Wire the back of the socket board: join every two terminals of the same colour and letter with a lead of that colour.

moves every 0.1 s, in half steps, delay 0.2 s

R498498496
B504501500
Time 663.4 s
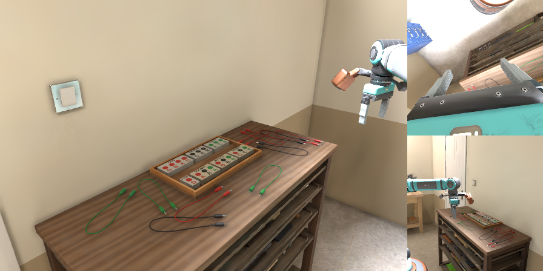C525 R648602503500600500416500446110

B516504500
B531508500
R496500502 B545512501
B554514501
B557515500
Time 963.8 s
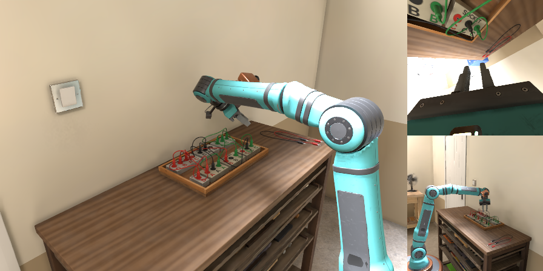C525 R549618543571569514495485599023

R651510565496550515500
R651514565496544511500
R652520563496538506500
R652526563496532502500
R651534561495528498500
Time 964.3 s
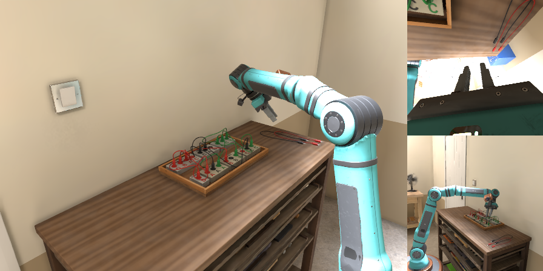C525 R584621559562577486533491594023

R648542560494526496500
R645550557494526496500
R642560556492524497500
R639568553492522497500
R623570547490520498500
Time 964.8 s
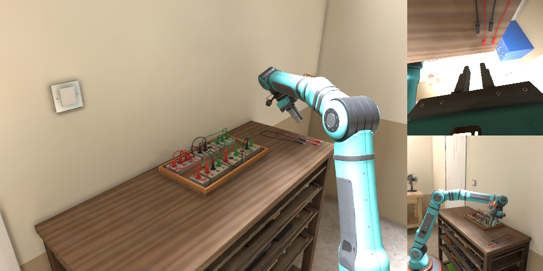C525 R612630570559576471550494587023

R604570538490516498500
R575560526492512497500
R546546515492506497500
R522530506
hold
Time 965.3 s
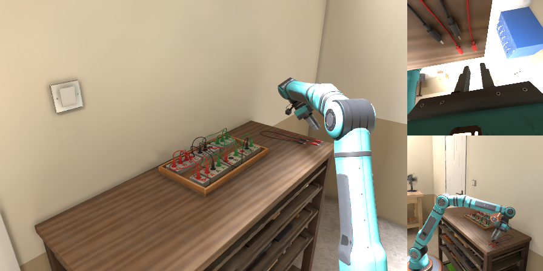C525 R633645579556572459559500580023

R500504500500500500500
R499498498
hold
hold
hold
hold
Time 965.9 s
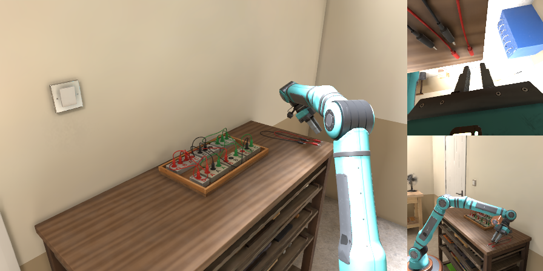C525 R634647579556572459560500580023

R496496495
hold
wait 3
R499512498495500493500
R498528496493500488500
R497546497488500481500
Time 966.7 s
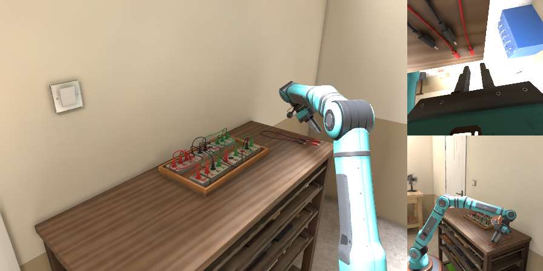C525 R633647578556572458560500580023

R497550497485500480500
R498540496488500481500
R500530496490500487500
R500514496
hold
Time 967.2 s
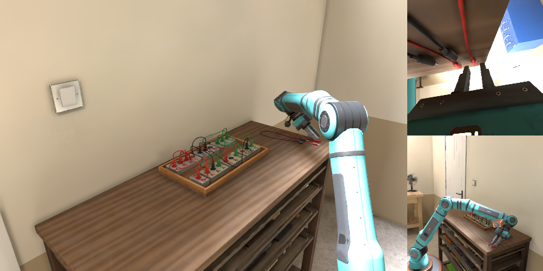C525 R633656579564561453559500580023

R499498498
hold
hold
R499496498500500500476
hold
hold
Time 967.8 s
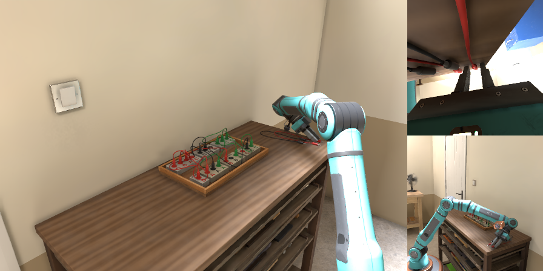C525 R633657578565559452559500580012

hold
R498486496502500499500
R498464496506500499500
R496426491513500501500
R494382485522500501500
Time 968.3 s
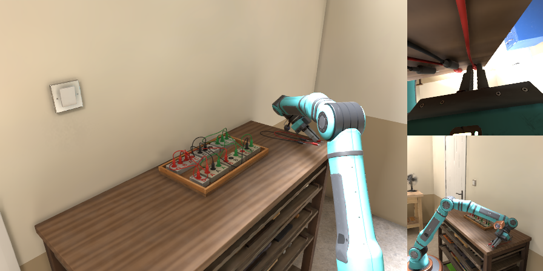C525 R633654578565559453559499580009

R491350480529498502500
R487332475532498503500
R486328473534498503500
R484326474534498503500
R484326474534498503500
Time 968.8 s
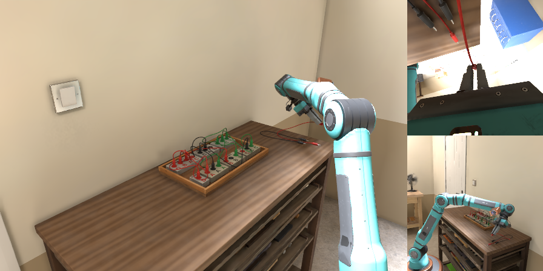C525 R630623574564569467559483579009

R487326475535496505500
R490326478537498504500
R493324483538498503500
R492324486540498502500
R488324488541498504500
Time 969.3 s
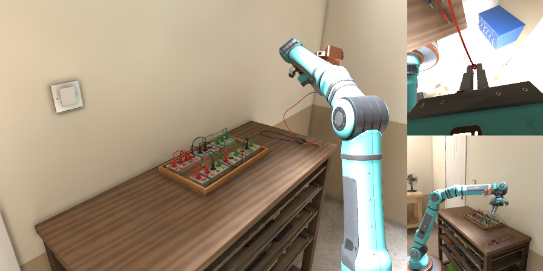C525 R628590571562577486559466574009

R468334481540494507500
R433356472536486508500
R395398459532474512500
R361448447527464521500
R353508442523458532500
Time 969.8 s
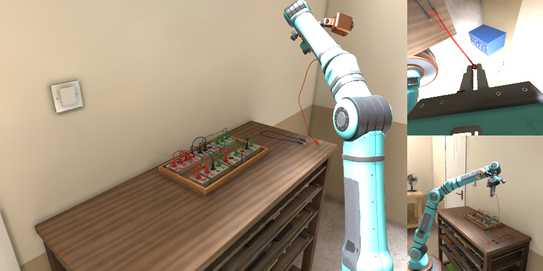C525 R619558567558581511556450566009

R361568447518458542500
R376614451515462555500
R390640452515470565500
R394646448517480573500
R393642440516490578500
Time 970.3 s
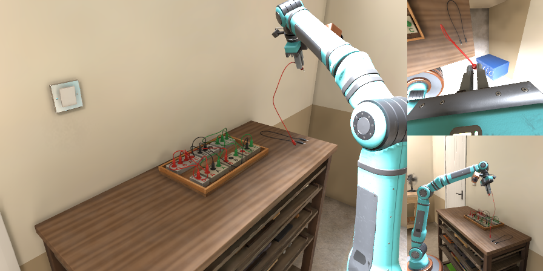C525 R589574555520591537552458574009

R388636433515496579500
R384630428509502577500
R383624427504504568500
R386622428500506559500
R394616433493502544500
